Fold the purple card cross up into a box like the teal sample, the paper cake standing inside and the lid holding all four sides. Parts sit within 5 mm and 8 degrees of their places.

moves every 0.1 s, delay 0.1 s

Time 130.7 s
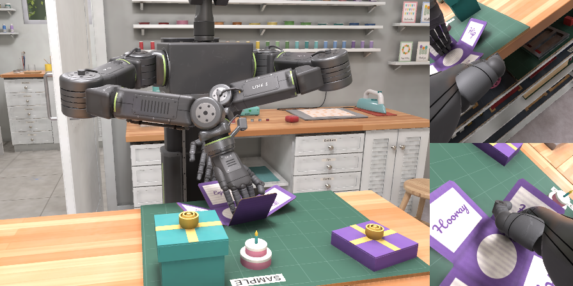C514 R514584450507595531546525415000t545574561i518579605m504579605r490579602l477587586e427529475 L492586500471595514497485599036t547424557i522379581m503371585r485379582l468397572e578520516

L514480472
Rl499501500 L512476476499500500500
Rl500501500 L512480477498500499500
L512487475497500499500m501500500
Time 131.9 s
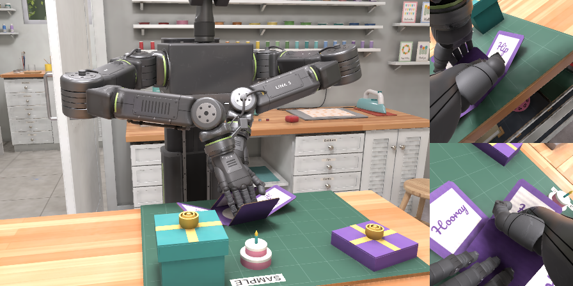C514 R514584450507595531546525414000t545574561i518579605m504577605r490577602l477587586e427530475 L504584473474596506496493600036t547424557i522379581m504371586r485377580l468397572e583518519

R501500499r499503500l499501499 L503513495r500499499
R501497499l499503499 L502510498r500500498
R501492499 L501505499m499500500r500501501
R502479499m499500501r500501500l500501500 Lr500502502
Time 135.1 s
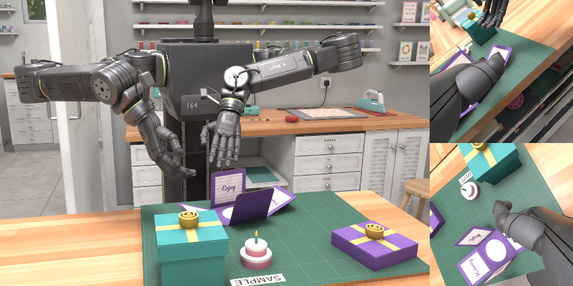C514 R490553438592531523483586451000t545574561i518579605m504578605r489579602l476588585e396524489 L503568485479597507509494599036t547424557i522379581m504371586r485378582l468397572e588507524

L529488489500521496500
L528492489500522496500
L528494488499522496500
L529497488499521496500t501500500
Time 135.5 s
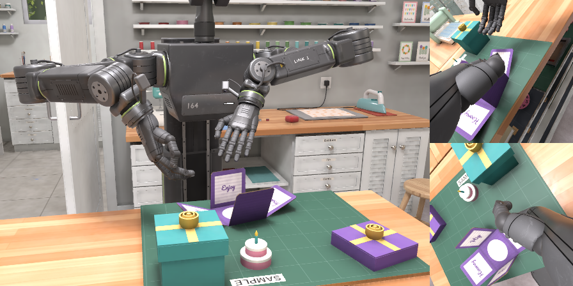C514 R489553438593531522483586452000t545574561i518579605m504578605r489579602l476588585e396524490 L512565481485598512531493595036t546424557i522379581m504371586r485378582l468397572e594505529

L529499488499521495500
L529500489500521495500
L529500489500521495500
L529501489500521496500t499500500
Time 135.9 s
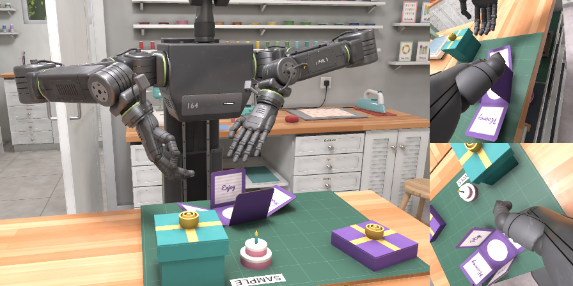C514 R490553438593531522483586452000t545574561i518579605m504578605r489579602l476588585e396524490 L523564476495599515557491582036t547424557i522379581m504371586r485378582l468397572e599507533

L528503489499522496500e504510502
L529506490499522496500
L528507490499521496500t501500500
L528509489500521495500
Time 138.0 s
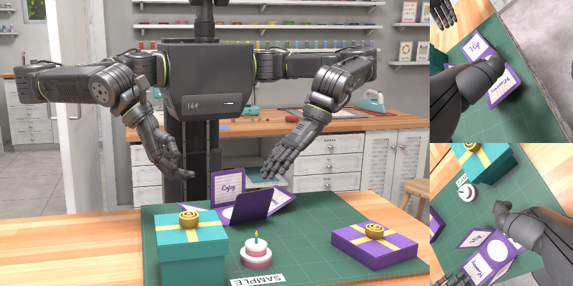C514 R490554438593531521482586453000t545574561i518579605m504578605r489579602l476588585e395525490 L547571466516598511591481535036t547423557i522379581m504371586r485378582l468397572e599517532

Ri502516495m500517497r498516496l496505496
Ri503515495m500517495r498516494l496504496
Ri502514493m500516494r498515493l498504496 Lt501500500
Ri502512493m500516493r498515491
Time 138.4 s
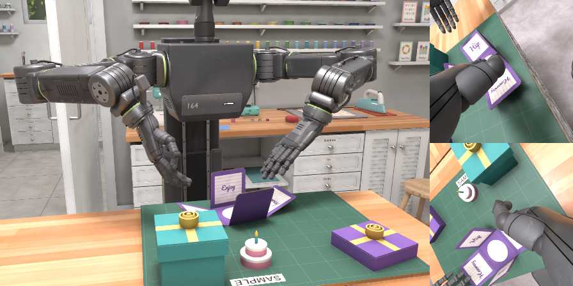C514 R490554438593531521482586453013t545574561i520598600m503602602r487600597l471594581e395525490 L547571466516598511591481536036t547423557i522379581m504371586r485378582l468397572e599517532

Rt501501499i501509494m500513493r499513492l499504496 Lt499500500
Ri501509493m500510494r499509494l498504496
Rt501501499i501508493m500507496r500506495l498504496
Rt500501499i501508493m500506497r499506495l499504496
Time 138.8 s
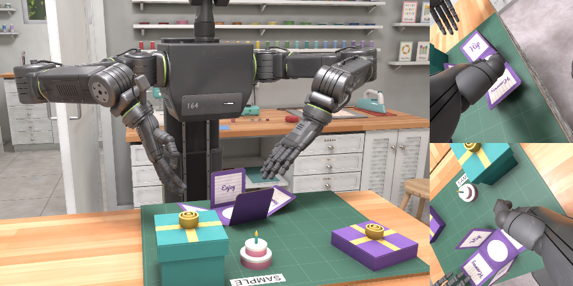C514 R490554438593531521482586453027t546575560i522611592m503618593r486615587l470597578e395525490 L547571466516598511591481536036t546423557i522379581m504371586r485378582l468397572e599517532

Rt500501498i501508492m500505497l499504496
Ri500506493m500505496r500504497l499504495 Lt501500500
Rt500501498m500505495l499504495
R501501502i500503496m500504496l499504495 L499501501
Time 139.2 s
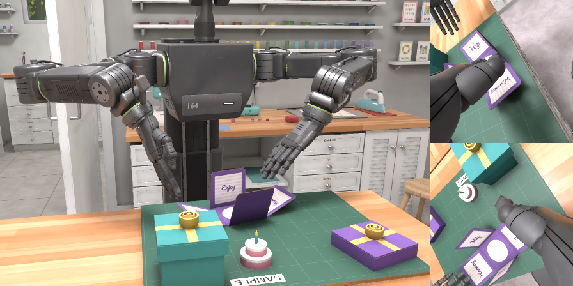C514 R490554438593531521482586453033t546576558i522619584m503625589r485622582l469601574e395525490 L547571466516598511591481536036t546424557i522379581m504371586r485378582l468397572e599517532

R501507502i501504495 L493510497500501501500
R501514502m500502499 L486522493501502501500t499500500
R502522502500500499500 L479534489e480516480
R503528503i500501498 L477540488501502501500
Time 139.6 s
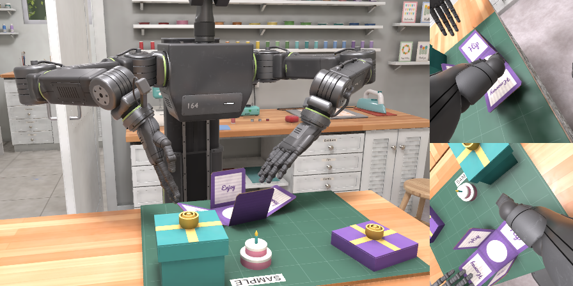C514 R490557438593531521482586453036t546577557i523621581m503629585r486622582l468604570e396526490 L544576465516598511592481534036t546423557i522379581m504371586r485378582l468397572e596521528

R505529504 L481538491t501500500
R507526505 L488532496
R509517506 L495519500t500500499
R512507507499500501500 Lt499500500
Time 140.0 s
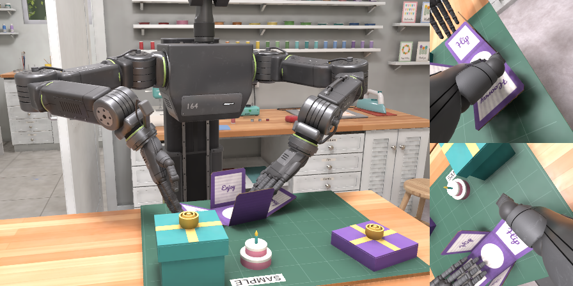C514 R492567439593530522483587453035t546577557i522620582m503629585r486622582l468605570e396529489 L538589461515598512593482533036t547423557i522379581m504370585r485378582l468397572e591527524

R517492509498500504500 Lm500502502
R523480510497500507500 L500503501501500499500m500504504
R530475511500500511500i501504494 Lm500505506
R537477512503499513500 Lt501500500m500506508
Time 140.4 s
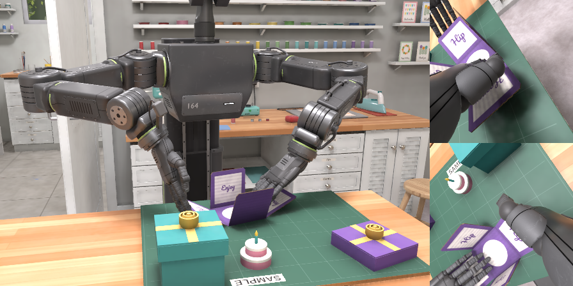C514 R498564442591535521479584451035t546577557i522620582m503629585r486622582l468605570e401527486 L538589461514598511593483533036t546423557i522379581m504370584r485378582l468397572e591527524

R542483512507499512500i501504494e544484474 Lm499507509
R543489511509499508500i500504494e544487477 Lm499509509
R540494512507500504500i500504493 Lm499505505
R535499514504500502500 Lm499501501
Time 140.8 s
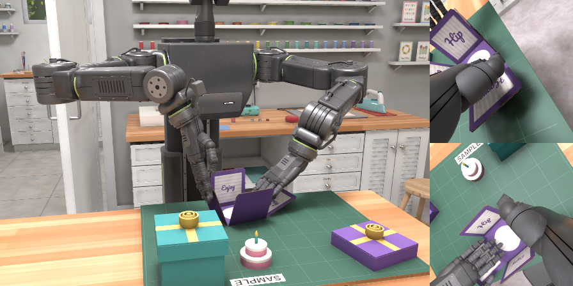C514 R510559445586545524469584456037t546577557i523623578m503629585r486622582l468605570e412523479 L538589461513599511593484533036t547423557i522379581m504371586r485378582l468397572e591527524

R529504514502500499500i500499500l498501499 L502502503m498502502
R525509513502500497500i500498502m501500499l499500499 L505502504m498503503
R519514510503500494500m501502496l500499500 L507501505t501500500m498503503
R515517508503500493500l501499502 L507501504m499506506
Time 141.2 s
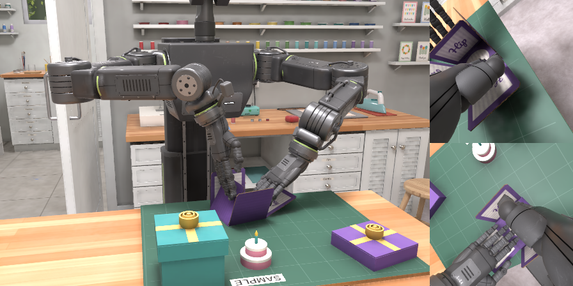C514 R522561450586543526469586460036t546577557i523622580m504630584r486622582l467605570e422524476 L539590462513598511593484533037t547423557i522379581m503369582r485378581l468397572e592527525

R510517505502500494500i500501498m500499500 Lt499500500m499509510r500500501
R506514504502500495500m500497504 L504501503m500512513r500501502
R503509503m500495507 Lm501511512r500502503
Rm499495507l500500499 Lm502512512r500503503
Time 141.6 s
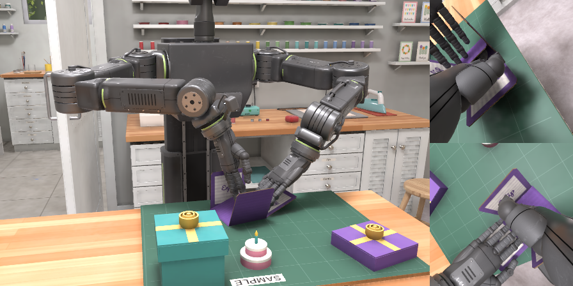C514 R525566452589537527475589463036t546577557i522620582m504631583r486622582l468604571e422528476 L540590462514598511593483533037t546423557i522379581m503369583r485378581l468397572e593527526

Rt501500500m497495506 Lm503513513r500500499
Rm495495506l500500499 Lt501500500m504513513r500497495
Rm494494507 Lm505513513r500498496
Rm493494507l500500501 Lt500501500m505513513r500500499
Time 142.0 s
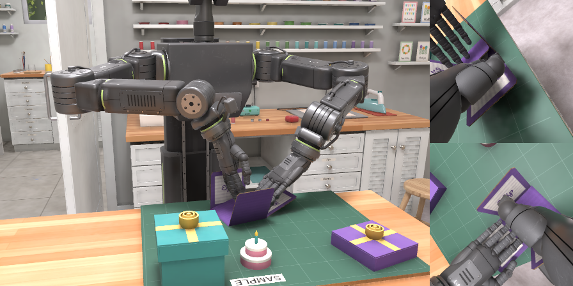C514 R525566452589538527474589462035t547577557i522620582m505629585r486622582l468604571e422528476 L540590462513598511593484533037t546423557i522379581m504369584r485377580l468397572e593527526

Rt499500500m492494506 Lr500501503
Rm492496503 Lr500504506
Rm493504495 Lm502512512r500503505
Rt501500500m496505493l500500499 Lm501512512r500501501
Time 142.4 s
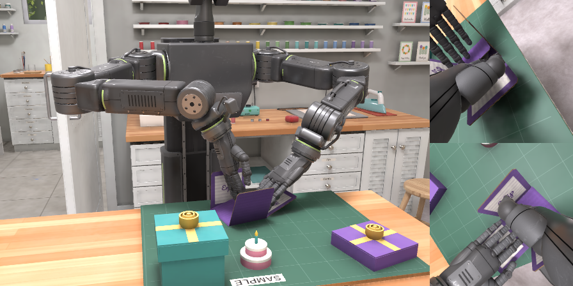C514 R525566451589538527474589462034t546577557i522620582m501627589r486622582l468604571e422528476 L540589462513599511593484534037t546424557i522379581m505370584r485379583l468397572e593527526

Rm498505493 L502502503t501499500m500511510r499495494
Rt500499500m500505493l500500499 Lm499510510r500495494
Rm501505493 Lt500500499m499509509r500495494
Rm503505493 Lt499500500m499511511r500498497
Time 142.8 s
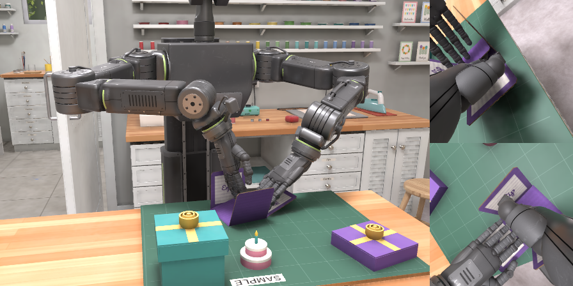C514 R526566452589537527474589462036t546576557i522620582m502629586r486622582l468603571e422528476 L540589462513598511593484533037t547423557i522379581m503370584r485376579l468397572e593527526

Rm503505493l500500501 Lr500501501
Rm503505493 Lm501512512
Rt501501500 Lm502513512
Rm500505493 Lt501500500m503513513
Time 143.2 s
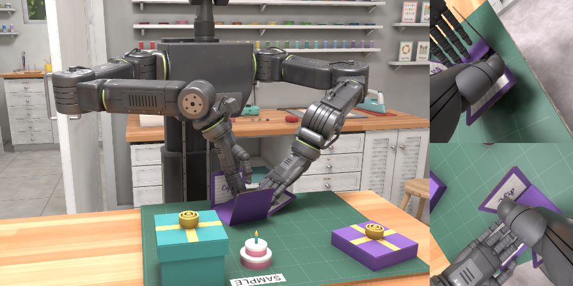C514 R526566452589537527474589463037t546576557i522621582m506631584r486622582l468604571e422528476 L540589462513598511593484533037t546424557i522379581m503370584r485378582l468397572e593527526

Rt500501500m497505493 Lm503513513
Rt499500500m494504493 Lt500500499m503513513
Rm491504493 Lt499500500m503512512
R500501501m489503494 Lm502511511
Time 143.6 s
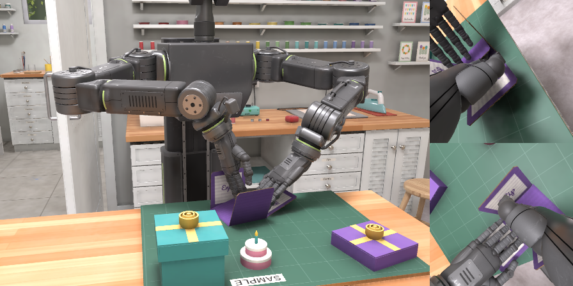C514 R526566452589537527475589463038t546577557i522621581m506634579r486622582l468603572e422528476 L540589462513599511593484533036t546424557i522379581m504370585r485378582l468397572e593527526

R502487502500500502500m488502495 Lm501509509
R505468504499500504500t501500500m488500498 Lm500508508
R505451503499500502500m497497504 Lt501500500m500507507
R502445502501500498500m506496506 Lm499508508
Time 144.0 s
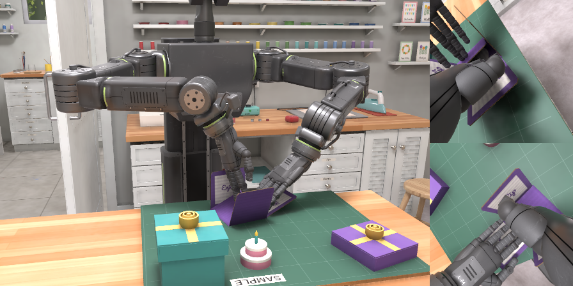C514 R527560452588539527472588462039t546577557i522621581m494635577r485622582l468603572e424523475 L540589462513599511593484533037t546424557i522379581m505370584r485378582l468397572e593527526

R499460501502500496500m509497505 Lm498509510
R497482500t499500500 Lm498512512
R493508498m504501498 Lt499500500m498513513
R488527494500500499500 Lm499512512
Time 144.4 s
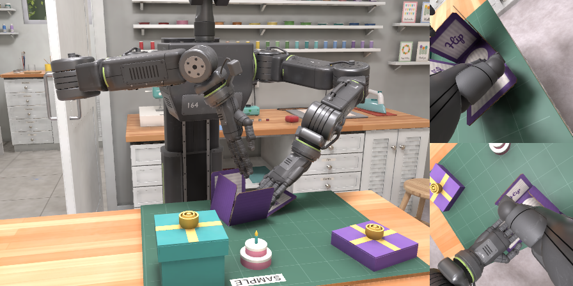C514 R526548452589536528475590463035t546577557i522621581m502629586r486622582l468603572e423521475 L540589462513598511593484533036t547423557i522379581m503370584r485378582l468397572e593527526

R477534490t501500500 Lm500513512
R468532486e476512509 Lt501500500m501513512
R474536490t500499500 Lm501513512
R489544496t499500500 L503501503t500500499m501513512
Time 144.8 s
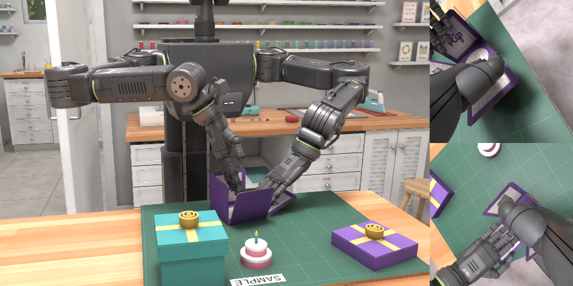C514 R520558449589535528476590464036t547577557i522621581m504629586r486622582l468603572e418525477 L540589462513599511593484533036t546424557i522379581m503371585r485378582l468397572e593527526

R500538501 L512489507t499500500
R503522502i500501499 L525473512m502511511
L538464519m501508508e524479521
Rt501500500m500505493 L547465523m500497498e528480529
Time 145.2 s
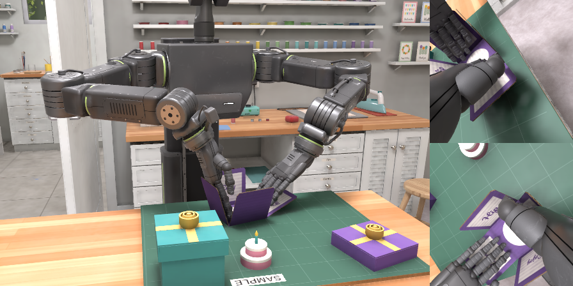C514 R517569447589536527476590463035t546577557i522621581m504628587r486622582l468603572e416529478 L543586464514598512593483533032t546423557i522379581m504379594r485378582l468397572e595525528

Rm498505493 L552482524t501500500m499491492e529489533
Ri500499500m496505493 L553500524m499491491e526500533
Rm495505493 L537519517e516507521
Rt499500500i500499501m494505493 L514532506m500497496
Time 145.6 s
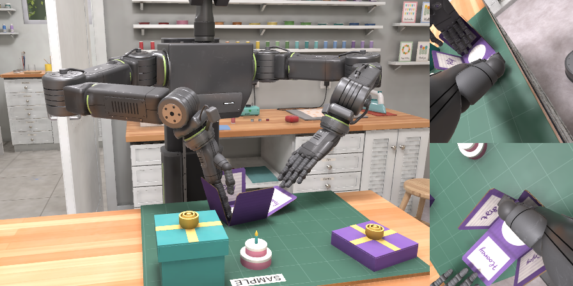C514 R517570448589537527474589462035t547577557i522621581m505628587r486622582l468603572e416529478 L562579473515598512593482533035t546423557i522379581m504373588r485378581l468397572e607522541

Rm493505493 L488525495m500496495
Rm492505493 L471508487500500500500
R500504501t501500500 L467490486
L472479488499500501500t501500500m500499498
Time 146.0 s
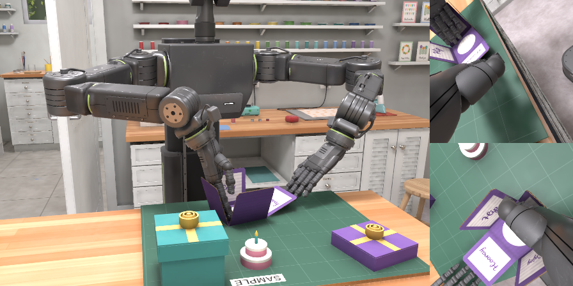C514 R517569448589538527474589462035t546577557i522621581m503628587r486622582l468603572e416529478 L560586472515598512593482533036t546423557i522379581m504371586r485377581l468397572e605524538

Rt500499500 L476478489499500502500r500499499
Rt499500500m494504493 L476483489498500504500t499500500m499496494
Rm495504493 L474491488498500505500m500496496
L472498488497500506500m500496494r500498497e488502487
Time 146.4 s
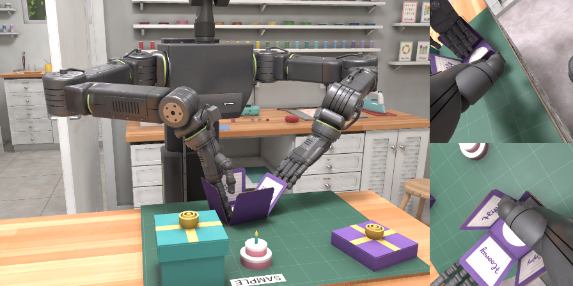C514 R517569448589538527474589462036t546576557i522621581m503629586r486622582l468603572e416529478 L550579467512599511593485533036t547423557i522379581m504371586r485377581l468397572e600523532

Rm496504493 L473505488497500506500m500495493r500500499
Rt501500500m496505494 L475510489497500506500m500497495
R500504501m497502499 L478515490497500506500t501500500m500501500
R498504500t500499500m498497505 L481519492497500506500m500503504
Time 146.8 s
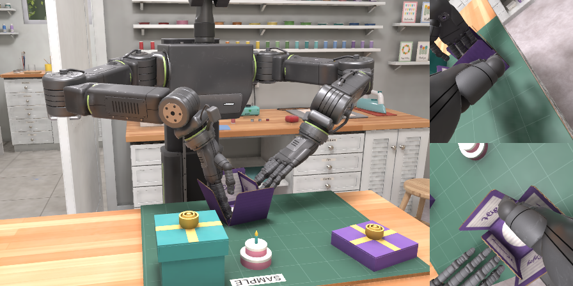C514 R517570448589538527474589462035t546577557i522621581m503628585r486622582l468603572e416529478 L541580463506600508594492533038t546423557i522379581m504366579r485378582l468397572e597524529

R496504499t499500500m498496506 L485520493m499508510
R496503499m498498503 L488519495498500503500m499509510
R498501500m497505495 L492515497t499500500m499510511
R499499501m497507492r499502497 L495512499m500507507
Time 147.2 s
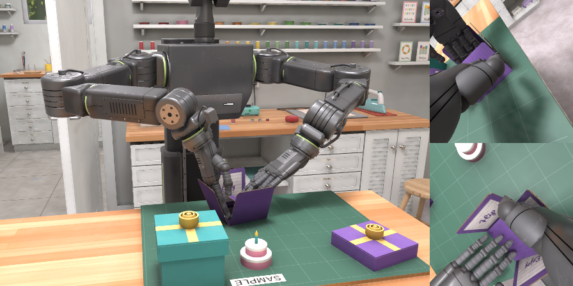C514 R515570447589537527474589462032t546576557i522621581m504622594r486621583l468603572e415530478 L535588460500600505594498533034t547423557i522379581m503375589r485379583l468397572e593531526

R498495501t501500500m497505494r498504494 L498508500m501502503
R497490500m498505494r499500499 Lt501500500m500498499
R498475499m498505494 Lm500495495
R499457500m501505493r501498502 Lt500501500m499494493
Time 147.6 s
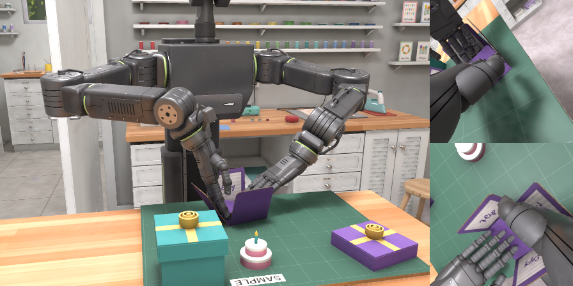C514 R515568447589536527475590463035t546576557i522621581m501628587r484623580l468603572e414529479 L534590459498600504594501534035t546423557i522379581m504373588r485379583l468397572e593532527

R496444500m503505493 L499501502t499500500m498495494
R491441499m504505493r501500501e497476500 Lm498496493
R476458493498500498500m502502497e485484506 Lm499496493
R462482488495500496500m500499501e472495514 Lm500496493
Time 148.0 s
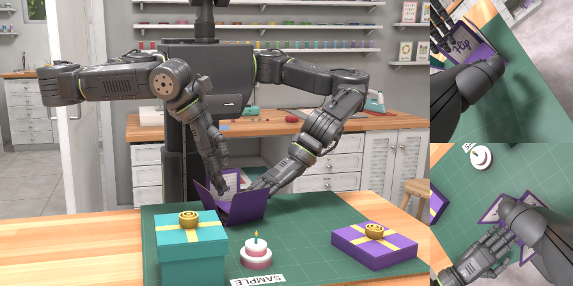C514 R513550446589536527475590463038t547576557i522621581m505633581r485622582l468603572e412521479 L534590459499600505594499534038t546423557i522379581m503368581r485379583l468397572e593532526

R464510489495500496500m499496505 Lt501500500m501496493
R480528495t499500500 Lm502496493
R503526503 Lt500500499m501500500r499495494
R520513510m500499501 Lm500503504
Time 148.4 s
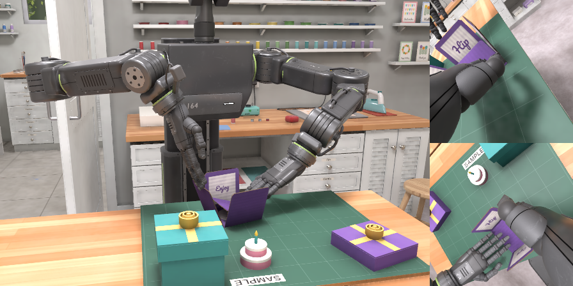C514 R502553442591533526479589459036t546576557i522621581m504630585r486622582l468603572e405524483 L533590459500600505594499534039t547423557i522379581m504365577r485378582l468397572e593532526

R527500513 Lm500504505r499496494
R525495513 Lm499503504r500498498
R518495510t501500500 Lm499498498r501500500
R510496506 Lt501500501m499495493r500501502
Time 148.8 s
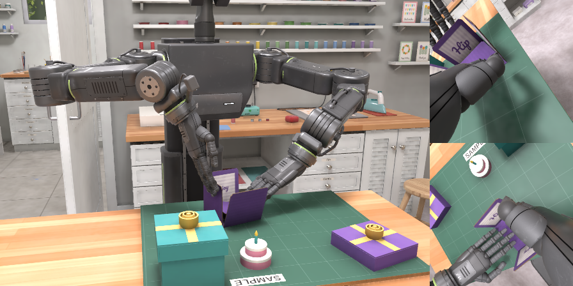C514 R510554446591534526479589459036t546576557i522621581m504629585r486622582l468603572e409524481 L534590459499600505594499534036t546423557i522379581m504370584r485375578l468397572e593532526

R498496500 Lr500503504
R486495495 Lt500500501m500496493
R479493493499501499500 Lt499500500m501497495r500501500
R478493494498501498500 Lm501499498
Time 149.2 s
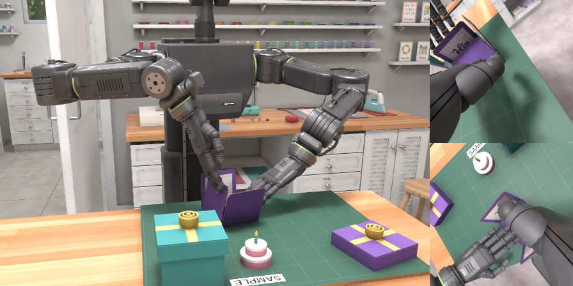C514 R509553445591534525479589459036t547577557i522621581m504629585r486622582l468603572e408524481 L534590459500600505594499534039t547423558i522379581m503365578r485378582l468397572e593532526

R479493495497501498500 Lm501500499r500498497
R480493495497500498500 Lm501502503r500497496
R481492495497500498500 Lt501500500m501502504
R481493495497500498500 L501499502
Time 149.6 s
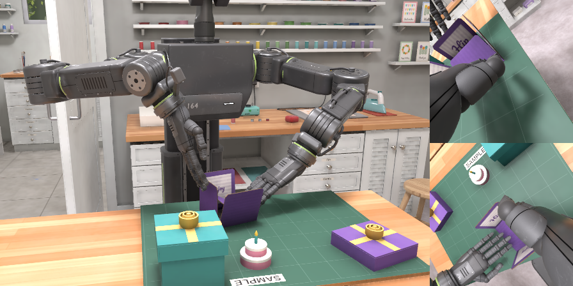C514 R502550443592532524481588456036t547576557i522621581m504629585r486622582l468603572e402524485 L534590459500600505594499534038t546423557i522379581m504366580r485379583l468397572e593532526

R483494497497500498500t499500500 L514488508m499502502
R485495498497500498500 L532474516m498504505
R489495498 L543461521t499500500m499506506e530480527
R493496499498501499500 L545454522m500503504e529476529
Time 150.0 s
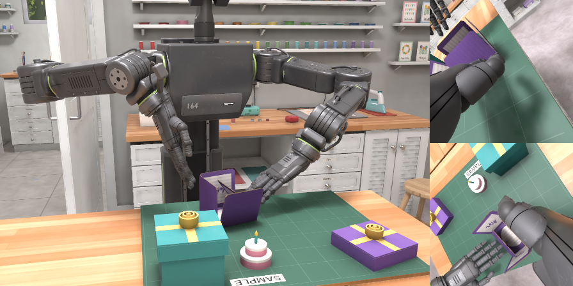C514 R496548441593530523483587453036t546577557i522621581m504629585r486622582l468603572e398524488 L540585462500600504594499534036t547423557i522379581m503370584r485378582l468397572e599528532

R496497500t501500500 L539458513499495503500m500501501
L533468502497488506500t501500500
L529477493495482508500
L527481490494480509500t500501500
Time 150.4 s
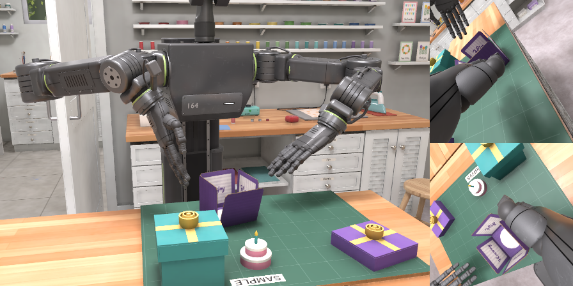C514 R494548441593530521483586452036t547576557i522621581m504629585r486622582l468603572e397524488 L553572465495600502591504541035t546423557i522379581m503372586r485378582l468397572e607524541

Rt499500500 L525483490494481508500m500499500
L523485492494483507500
L516489494495488505500
Rt501500500
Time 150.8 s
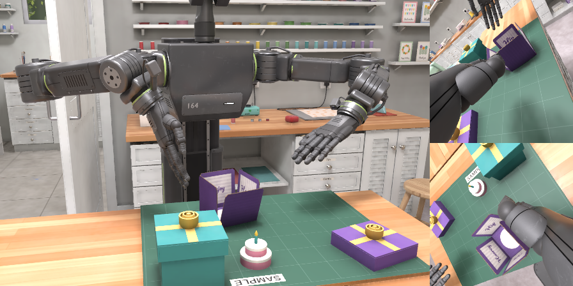C514 R494548441593530521483586452036t546577557i522621581m504629585r486622582l468603572e397524488 L561567462487599493580514558037t546424557i522379581m503371585r485378582l468397572e610524546

L502498500499498501500t501499500m500500499
Rt500500499
Rt499500500 Lt500499500m500498498
Lt499500500m500497496
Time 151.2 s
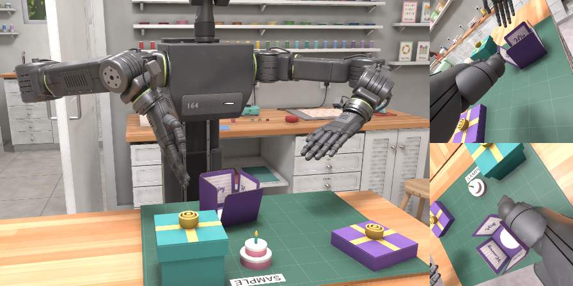C514 R494548441593530521483586452036t546577557i522621581m504629585r486622582l468603572e397524488 L563565461485598490576518562035t547423557i522379581m503372588r485378581l468397572e611524548

R509499504502499501500 L493500503502503497500
R521498508504498503500 L484501505505508493500
R537497512507497506500t501500500e531493478 L477502506508511490500e487488476
R547497514509497507500e542490474 L474503506509513488500t501500500e483485475
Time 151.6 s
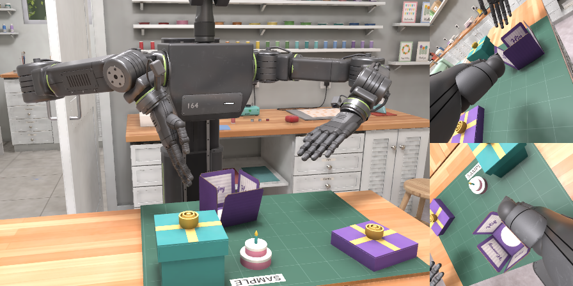C514 R499547442592531524482587455036t546577557i522621581m504629585r486622582l468603572e402523485 L559566462489599494580512558036t546424557i522379581m503371586r485377581l468397572e609522544

R542511513508498507500 L474502507509513488500r500499499
R529530510506498505500 L473503508509513488500
R512545506 L472504508509513488500
R502551502 L471506507508513488500t499500500
